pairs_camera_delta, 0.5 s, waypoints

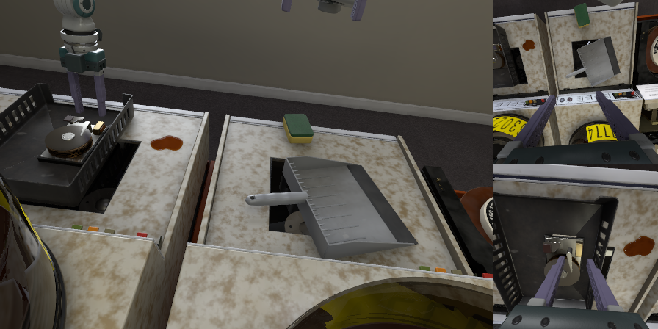R -366 -130 757, -12 84 53, 99 14 -1, 44. L 98 -205 414, -10 74 66, 99 12 1, 80. Camera 521, 10 -74 -66

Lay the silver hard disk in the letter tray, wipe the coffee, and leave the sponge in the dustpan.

R: position x=+16 y=-21 z=-24 rotation rx=+0.2 ry=+0.5 rz=-0.5 | L: position x=+0 y=+0 z=+0 rotation rx=+0.0 ry=+0.0 rz=-0.1
